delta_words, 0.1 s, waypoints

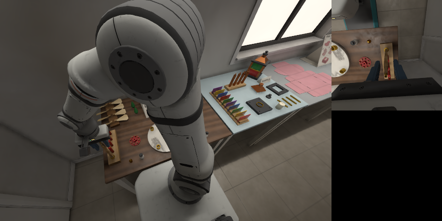R -284 533 229, -2 100 -1, -93 -3 -36, 34. Base. Camera 728, 0 78 63, 100 0 0

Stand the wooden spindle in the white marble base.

R down 16 tipaway 1 B500500501
